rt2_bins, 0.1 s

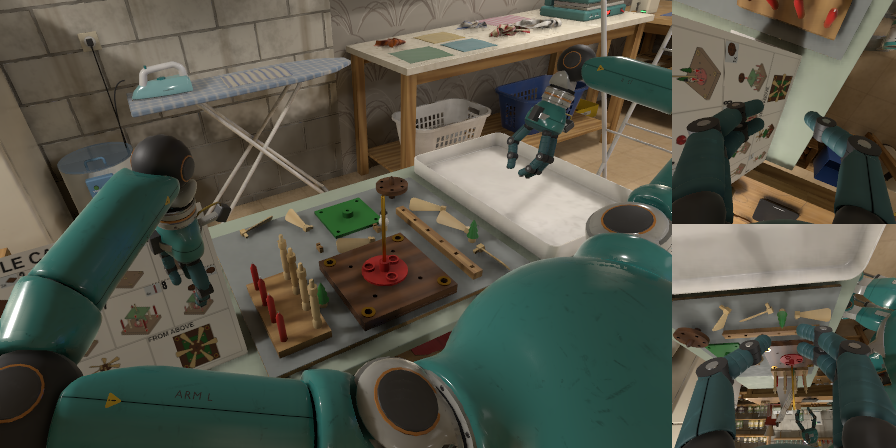R 415 -437 187, 11 44 -89, -98 21 -1, 28, tips 0 -23 145, 12 22 147, -12 22 147. L 488 305 212, 20 3 -98, -98 -8 -20, 45, tips 0 32 145, 12 -30 147, -12 -30 147. Base. Camera -108 403 671, 70 -45 -55, -58 -81 -8

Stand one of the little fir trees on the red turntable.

0 131 136 122 122 126 148 210 128 129 128 128 127 128 128 128 128 128 128 128 128 128 128 164 128 128 128 128 128 128 128 128 128 128 128 128
